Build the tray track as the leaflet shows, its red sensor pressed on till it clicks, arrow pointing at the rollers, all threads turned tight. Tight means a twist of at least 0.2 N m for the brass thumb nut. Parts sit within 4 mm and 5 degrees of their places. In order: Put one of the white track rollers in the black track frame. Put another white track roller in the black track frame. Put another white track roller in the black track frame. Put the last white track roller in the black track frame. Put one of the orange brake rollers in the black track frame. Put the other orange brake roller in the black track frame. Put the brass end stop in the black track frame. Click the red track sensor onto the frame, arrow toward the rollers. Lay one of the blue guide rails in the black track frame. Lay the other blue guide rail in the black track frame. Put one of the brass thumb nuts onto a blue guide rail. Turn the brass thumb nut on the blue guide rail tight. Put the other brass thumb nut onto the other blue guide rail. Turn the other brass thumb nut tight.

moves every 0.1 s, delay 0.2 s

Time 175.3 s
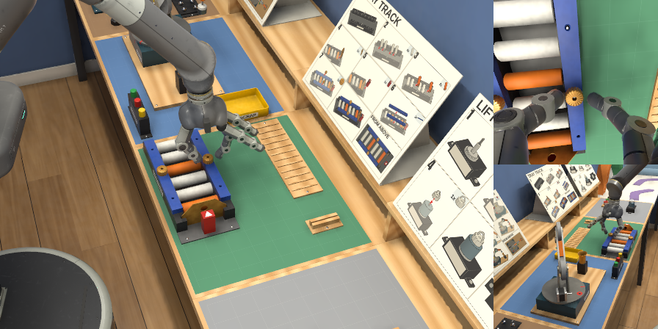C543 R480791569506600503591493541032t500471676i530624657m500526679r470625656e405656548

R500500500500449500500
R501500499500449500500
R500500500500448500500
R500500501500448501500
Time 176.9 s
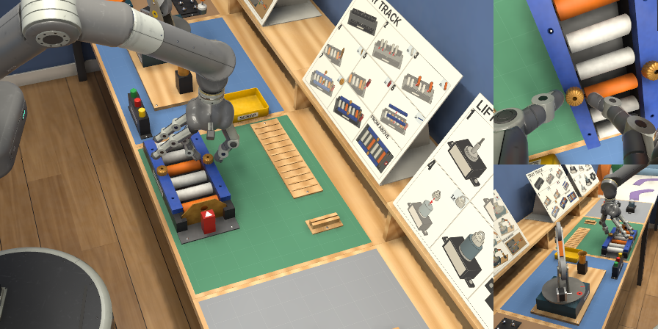C543 R480792569493600500400493500032t500471676i530624657m500526679r470625656e414669526

R500499500500500500500t500506500m500494500
hold
R500500500m500494500
Rt500501500m500493500
Rt500502499m500498499r500499500
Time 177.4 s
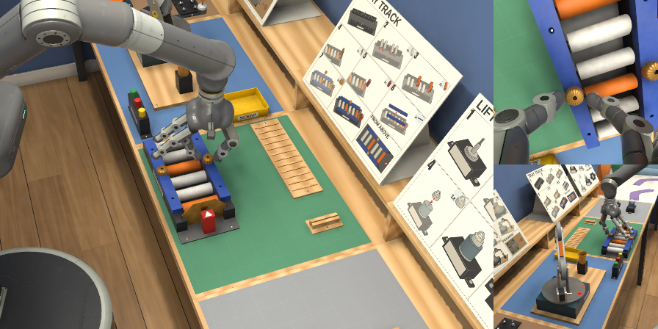C543 R480792569493600500400493500024t500475676i530624657m500522679r470625656e414669526

Rt500505498i500498502m500494497r500497502
R500500500500503500500t500507498i500494505m500492497r500493506
R499500499500514500500i500493506m500492497r500492506
R499500499500527500500i500492506r500492506
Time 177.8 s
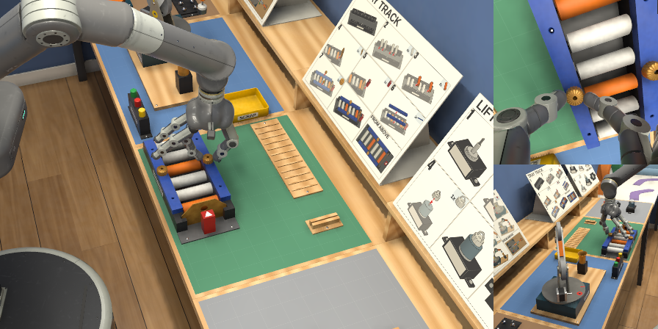C543 R480792569493600500400493502021t500476676i530623658m500520678r470622659e414669527

R499500499500540500500i500492506r500492506
R499500500500549500500i500492506r500492505
R499500500500553501500i500492505r500493505
R500500500500553501500i500492505r500492505
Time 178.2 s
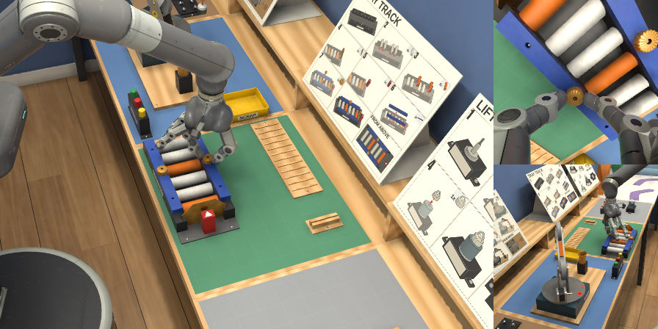C543 R480792569494600504417493555021t500476676i530613666m500520678r470613666e412666529

R500500500500552500500i500492505r500494504
R499499500500551500500i500493504r500493504e493490510
R499500500500550500500i500494504r500494504
R500500500500550500500
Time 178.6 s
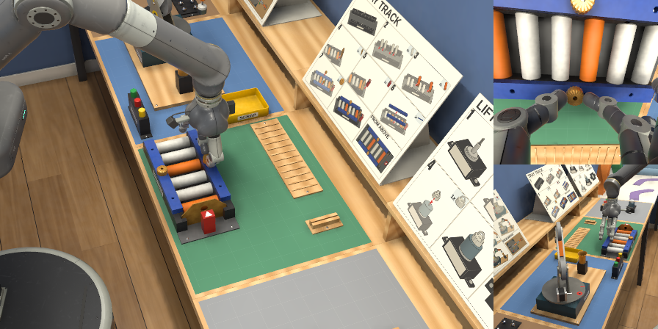C543 R480792569498600507482493598021t500476676i530604671m500520678r470605671e409662534

R500500500500550500500
R500500500500550500500
R500500500500550500500
R500500500499550500500
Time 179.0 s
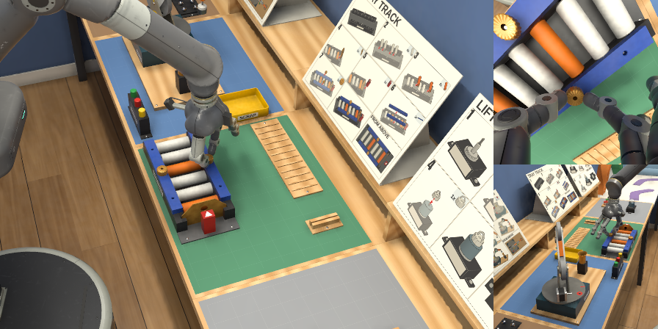C543 R480792569503600506556493583021t500476676i530601674m500520678r470600674e407658541

R500500500499550500500
R500500500500550500500
R500500500500550499500
R500500500499551500500
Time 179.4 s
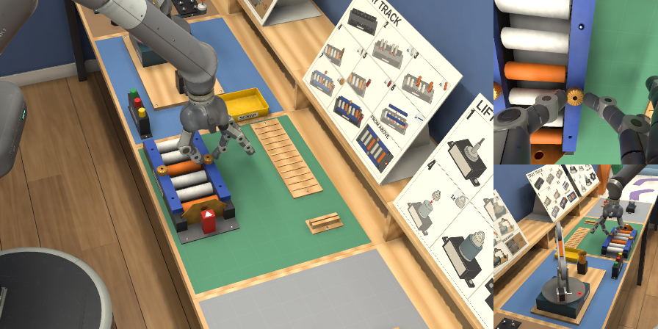C543 R480792569506600502598494520021t500476676i530600674m500520678r470600674e405656551

R500500500499552500500
R501500500500553500500
R501500500500553500500
R501500500499553500500
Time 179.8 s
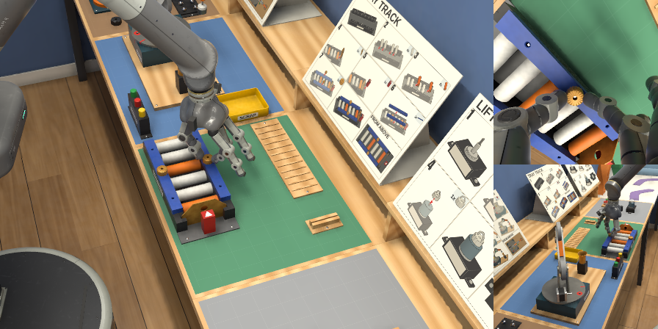C543 R480792569505600497583494444021t500476676i530600674m500520678r470600674e404656562

R500500500499554500500e501505519
R500500499499555499500
R500500499499555500500
R500500499500555500500
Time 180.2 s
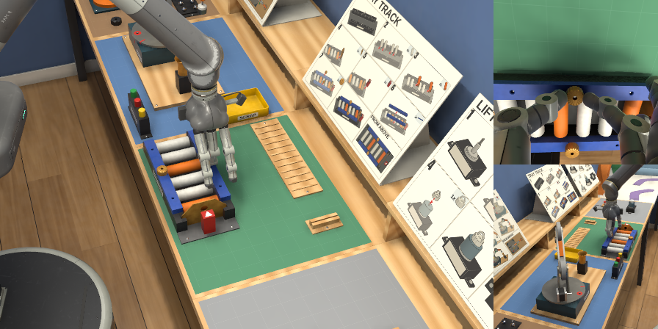C543 R480792569501600493514493401020t500476676i530600674m500520678r470600674e404658571

R500501499500555500500
R500500499499555500500
R500500499499555500500
R500501499500555500500
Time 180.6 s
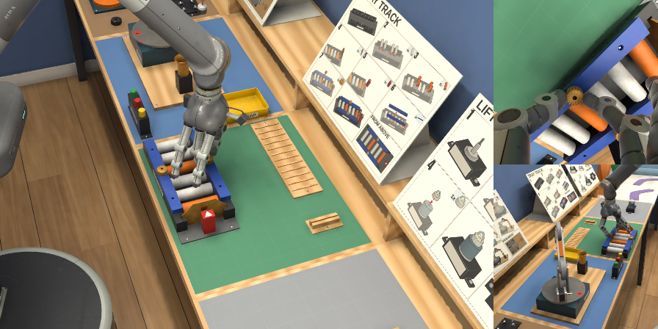C543 R480792569496600495443493418020t500476676i530600674m500519678r470600674e405660577

R500501499500555500500
R500500499499546500500
R499500499499533500500
R499501499500518500500
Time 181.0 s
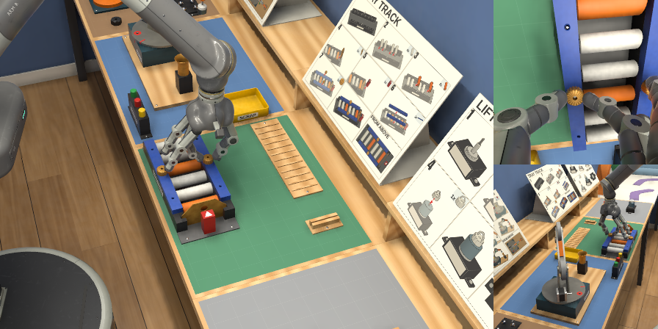C543 R480792569493600499400493494020t500476676i530600674m500520678r470600674e406665587

hold
hold
R499500500t500505498m500495498
R499500500500498500500t500502499m500498499
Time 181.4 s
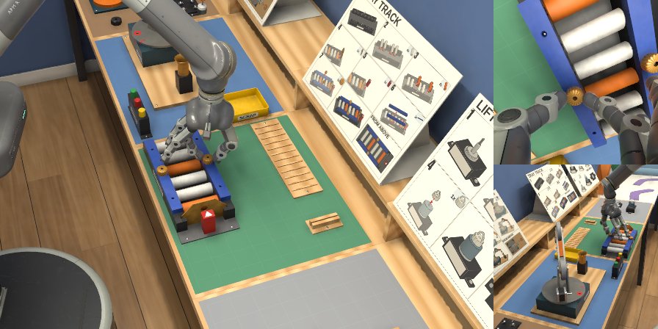C543 R480792569493600500401493510020t500476676i530600674m500520678r470600674e406666588

R499500499500495500500t500499500m500501500
R500500499500492500500t500498500m500502500e501498494
R500500500500483500500t500497500m500503500
R500500500500471500500t500496500m500504500
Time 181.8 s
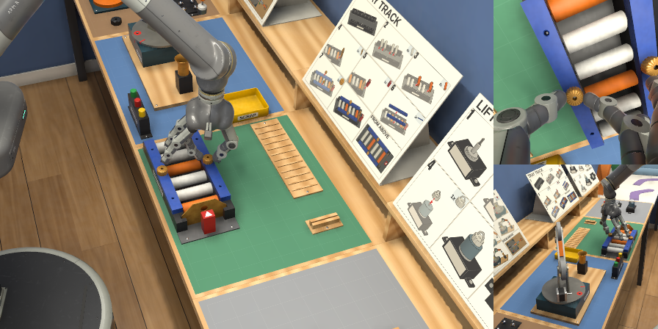C543 R480792569493600500400493505022t500475676i530600674m500520678r470600674e406665588

R500500500500459500500t500496500i500510494m500505500r500510494
R500499500500450500500i500516490r500516490
R500499500500446500500t500499499i500516489r500516489
R500500500500446500500i500514489r500515489
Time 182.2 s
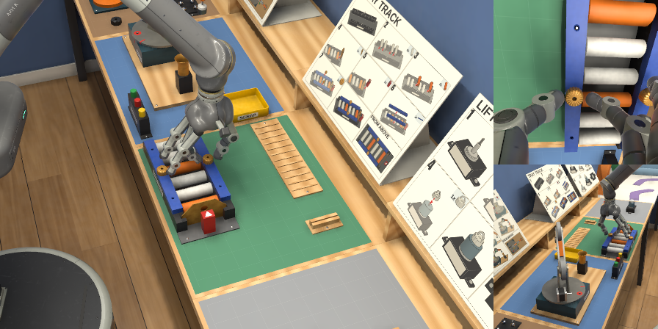C543 R480792569494600496416493447032t500471676i530608670m500526678r470608670e406663582

R500500500500446500500t500501500i500510492r500510492
R500500500500446500500r500507494
R500499500500446501500i500504497r500504497
R500499500500446501500
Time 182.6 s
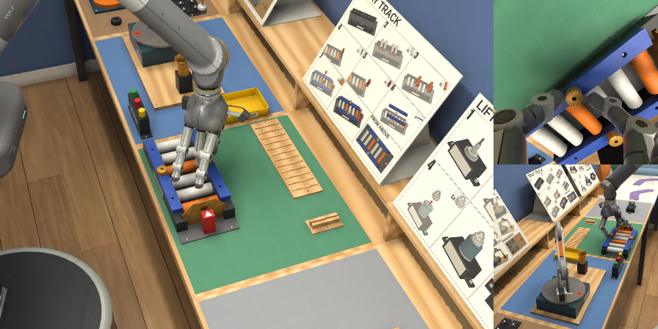C543 R480792569499600493483493402032t500471676i530623658m500526678r470622659e405659575

R500500500501446500500i500501499
R499501500501446500500
R500499499500447500500
R500500500500447500500
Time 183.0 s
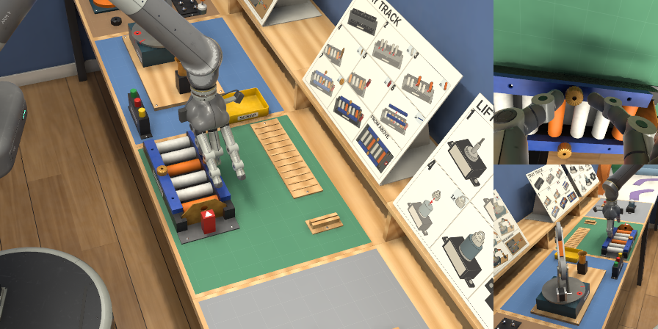C543 R480792569504600495562493422032t500471676i530624657m500526678r470625657e404656566

R500500500501447500500e502498472
R500500500501448501500
R500500499500449500500
R500500500500449500500
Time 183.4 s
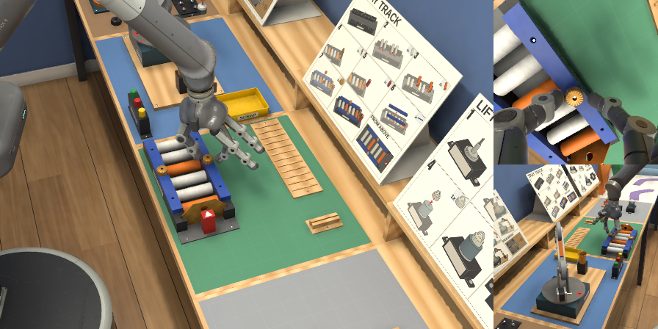C543 R480792569507600499599493492032t500471676i530625657m500526678r470625657e404655555

R500500500501449501500
R500500499501448501500
R500500499500448500500
R500500500500449500500
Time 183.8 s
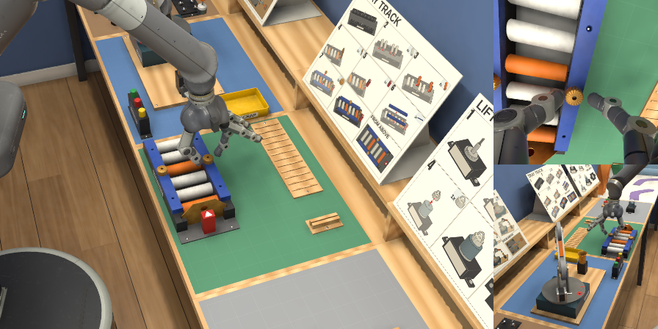C543 R480792569504600505575494566032t500471676i530625657m500526678r470625657e406657545

R500500501501449500500
R500501500501449500500
R500500499500449500500
R500500500500448500500
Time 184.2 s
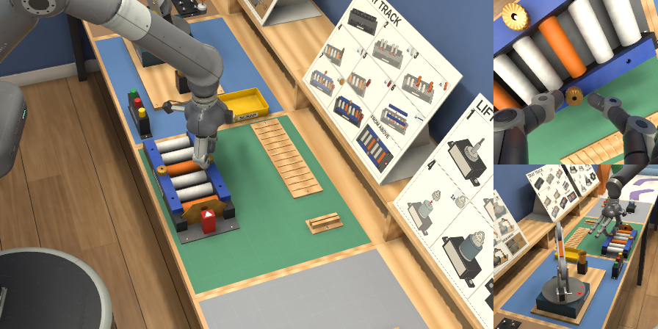C543 R480792569500600507506493600032t500471676i530625657m500526678r470625657e408660536

R500500500500448501500
R500500500500449500500
R500501501500449500500
R500500500500449500500
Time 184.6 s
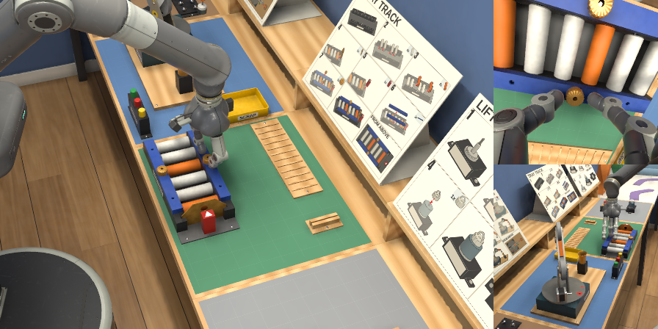C543 R480792569495600505432493573032t500471676i530625657m500526678r470625657e411665530

R501500500500452500500
R500500500500461500500
R499501500500473500500e503506494
R500500500500487500500
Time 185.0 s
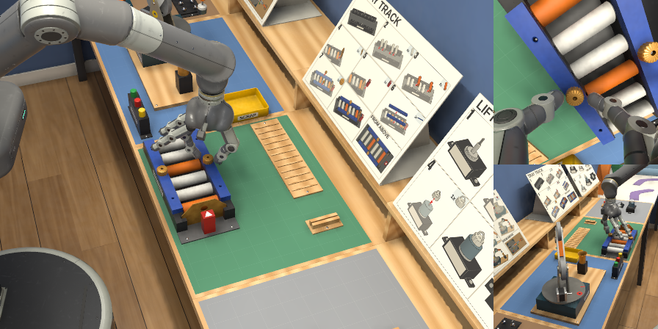C543 R480792569493600501402493517032t500471676i530625657m500526678r470625657e413668527

R500500500
R500500501500500500500
hold
Rt500506500m500495500
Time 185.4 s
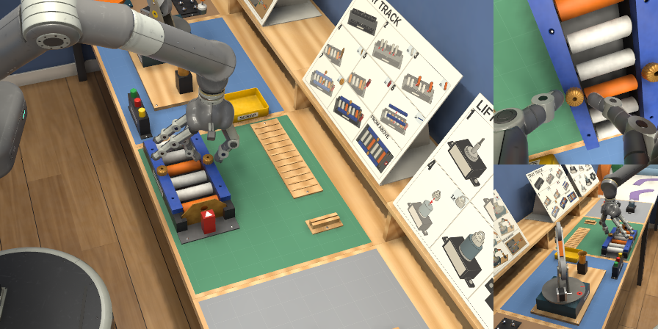C543 R480792569493600500400493499032t500471676i530625657m500526678r470625657e414669526

hold
hold
Rt500501500m500495500
Rm500495500
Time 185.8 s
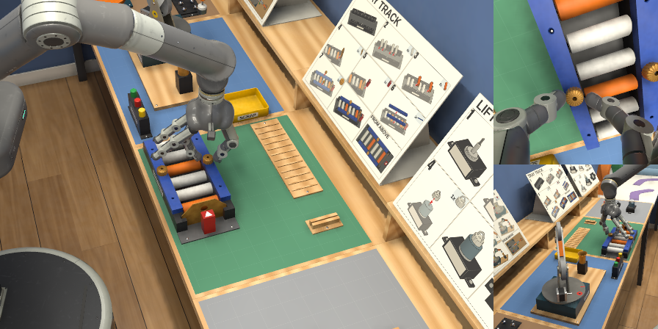C543 R480792569493600500400493500024t500475676i530625657m500522678r470625657e414669526

Rm500495500
Rt500505499i500499501m500497499r500499501
Rt500508497i500493506m500494497r500495504
R500500500500503500500r500493506
R500500500500514500500t500508498i500492506m500493498r500493506
R499500500500527500500i500492506m500493498r500492506
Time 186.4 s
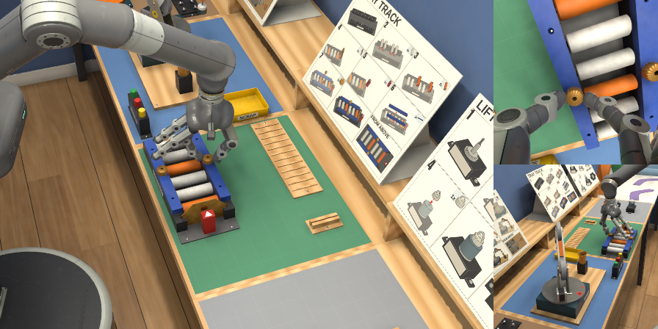C543 R480792569493600500400493500021t500476676i530622660m500520678r470622659e414669526

R499500501500540500500i500492506r500492506
R499500501500549500500i500492505r500493505
R499500500500552500500i500492505r500493505
R499500500500552500500i500492505r500494504
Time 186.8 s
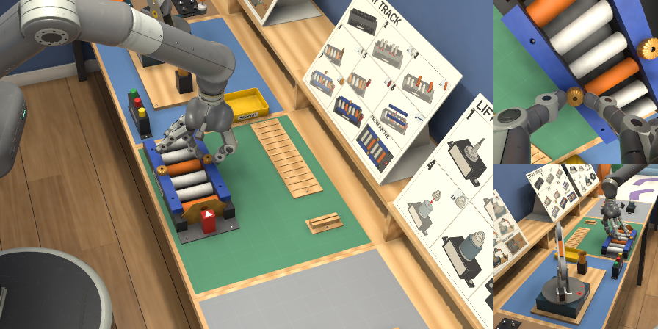C543 R480792569493600503408493537021t500476676i530613666m500520678r470614666e413668527

R500500501500552500500i500492505
R500500501500551500500
R500500501500550500500
R500500501500550500500
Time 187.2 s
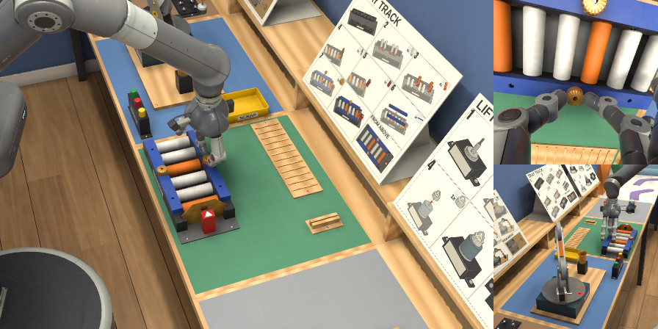C543 R480792569498600506472493596021t500476676i530603673m500520678r470607671e410662534

R500500501500550500500
R500500501500550499500
R500500501500550499500
R500500501500551500500
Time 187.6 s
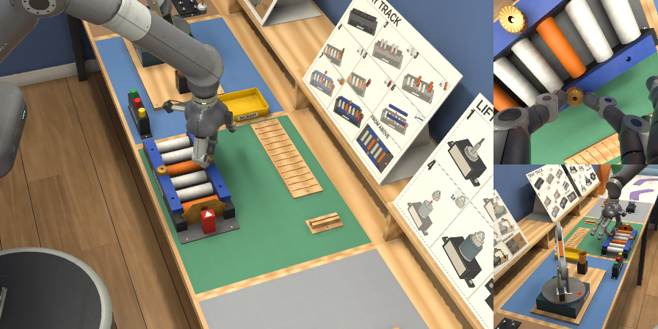C543 R480792569503600506547493588021t500476676i530601674m500520678r470606671e407658542

R501500500500550500500
R501500500500550500500
R500500500500550500500
R501500500499551500500
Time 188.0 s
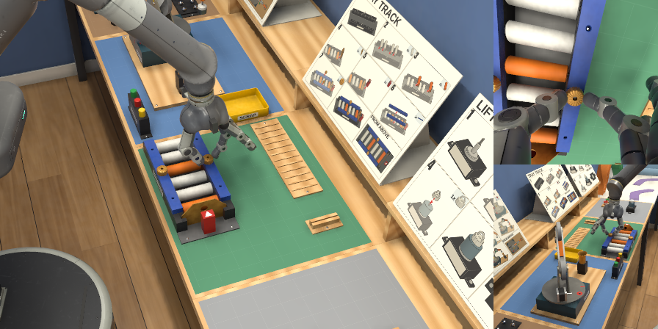C543 R480792569506600503592493539021t500476676i530601674m500520678r470606671e405656549

R501500500499552500500e498500522
R501500500499553499500
R500500500500553499500
R500500500500553500500
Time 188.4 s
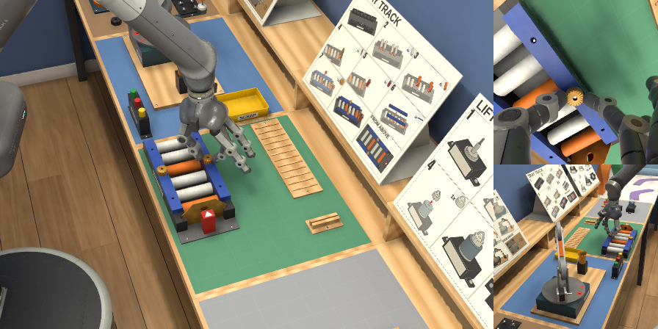C543 R480792569506600497588493453020t500476676i530601674m500520678r470606671e404656562

R501500499500554500500
R500500499499555500500
R500500499499555500500
R500500499500555500500
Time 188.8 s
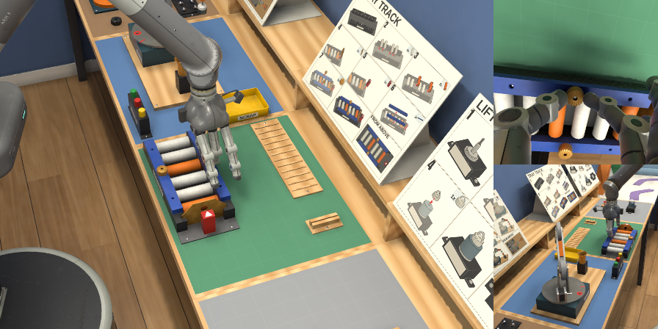C543 R480792569502600494535493406020t500477676i530601674m500520678r470606671e404657569

R500500499500555500500
R500500499499555500500
R500500499499555500500e502507514
R499500500500555500500
